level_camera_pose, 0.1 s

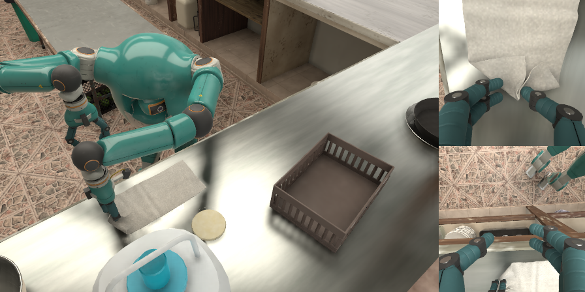R -396 703 707, 0 100 0, 81 0 59, 50, tips 0 -34 146, 12 33 147, -12 33 147. L -306 783 506, -1 100 0, 60 1 -80, 25, tips 0 22 145, 12 -20 147, -12 -20 147. Camera 816, 0 71 70, 100 0 0
R401676427500600500581500559050t500500500i500500500m500500500 L424696376499600500560501420025t500500500i500500500m500500500

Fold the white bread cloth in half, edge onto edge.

Rt500499500 L424692376499600500560501420025i500499499m500499499
